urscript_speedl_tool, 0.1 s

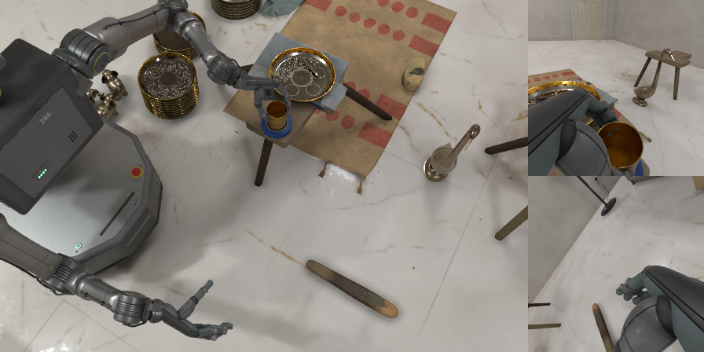R -136 1334 197, 81 26 52, 39 42 -82, 114, tips 18 -13 147, 25 124 148, 5 125 149, -15 125 145, -33 123 122. L 42 1325 852, 37 76 -53, -82 0 -58, 63, tips 18 -15 148, 28 -96 149, 7 -97 149, -12 -51 67, -26 -50 61. Camera 1732, 0 91 42, 100 0 0

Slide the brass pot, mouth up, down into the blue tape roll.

speedl(in_tool([0.000, 0.000, 0.000, 0.00, 0.00, 0.00]), a=5) # right
rq_move(0) # right
set_thumb([0.000, 0.000, 0.000]) # right
set_index([0.000, 0.000, 0.000]) # right
set_middle([0.000, 0.000, 0.000]) # right
set_ring([0.000, 0.000, 0.000]) # right
set_little([0.000, 0.000, 0.000]) # right
speedl(in_tool([-0.016, 0.000, 0.015, 0.00, 0.00, 0.00]), a=5) # left
rq_move(146) # left
set_thumb([0.000, 0.000, 0.000]) # left
set_index([0.000, 0.000, 0.000]) # left
set_middle([0.000, 0.000, 0.000]) # left
set_ring([0.000, 0.000, 0.000]) # left
set_little([0.000, 0.000, 0.000]) # left
